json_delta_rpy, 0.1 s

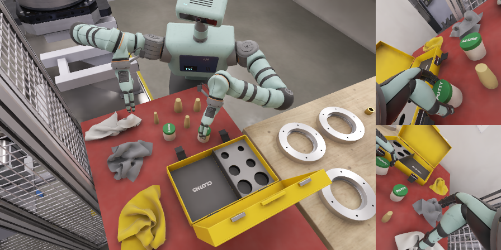R 487 -251 182, -1 0 -100, 98 22 0, 81, tips 13 -10 103, 18 89 104, 3 90 105. L 519 35 59, 0 0 -100, -96 30 1, 56, tips 13 -5 105, 17 -75 106, 3 -73 105. Base. Camera 1039 -32 792, -59 0 -81, -5 100 3

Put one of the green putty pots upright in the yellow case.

{"left": {"grip": 0.61, "middle": {"middle_x": 0.5, "middle_y": -1.4, "middle_z": 0.0}}}
